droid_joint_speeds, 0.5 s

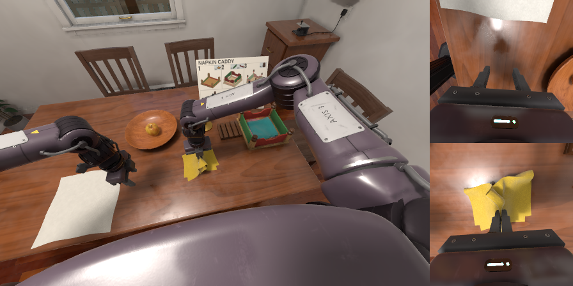R joints 93 8 -119 85 -62 5 -15, 465 -10 61, 0 0 -100, 5 -100 0, 3. L joints 106 60 -125 117 -67 -3 54, 400 271 109, 0 0 -100, 100 0 0, 51. Torso joints 722. Base. Head -12 56. Camera 126 -13 671, 54 -12 -83, -21 -98 0

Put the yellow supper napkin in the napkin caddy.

[0.08, 0.01, 0.00, 0.05, -0.02, 0.05, 0.06, 1.00, 0.00, 0.00, 0.00, 0.00, 0.00, 0.00, 0.00, 0.54, 0.002, 0.000, 0.000, 0.000, 0.00, 0.00]
